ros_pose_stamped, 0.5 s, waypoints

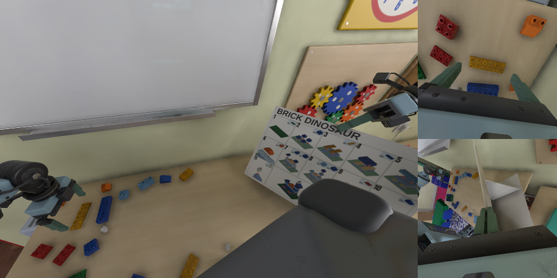R 289 -553 320, 43 59 -68, 32 -81 -50, 3. L 594 284 55, -1 0 -100, 96 -29 0, 110. Base. Camera 178 -40 565, 67 -36 -65, -47 -88 0
right_pose: {position: {x: 0.2885, y: -0.5533, z: 0.3200}, orientation: {x: -0.913, y: -0.090, z: -0.265, w: 0.297}}
right_gripper: {position: 0.0027}
left_pose: {position: {x: 0.5938, y: 0.2840, z: 0.0548}, orientation: {x: -0.803, y: -0.596, z: 0.004, w: 0.000}}
left_gripper: {position: 0.1100}
base: {forward: 0.0000, left: 0.0000, turn_left: 0.000}

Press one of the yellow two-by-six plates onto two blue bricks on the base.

right_pose: {position: {x: 0.2881, y: -0.5534, z: 0.3205}, orientation: {x: -0.912, y: -0.090, z: -0.264, w: 0.300}}
right_gripper: {position: 0.0000}
left_pose: {position: {x: 0.5935, y: 0.2845, z: 0.0142}, orientation: {x: -0.801, y: -0.599, z: 0.004, w: 0.000}}
base: {forward: 0.0000, left: 0.0002, turn_left: 0.000}
